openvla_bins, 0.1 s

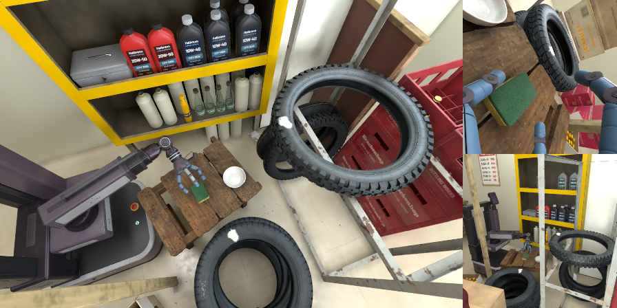R -178 149 1099, 58 81 5, -54 43 -72, 105, tips 0 -61 147, 52 30 147, -52 30 147. Camera 1553, -2 -46 -89

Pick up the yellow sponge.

130 132 130 132 125 130 189 128 128 128 128 128 128 128 128 128
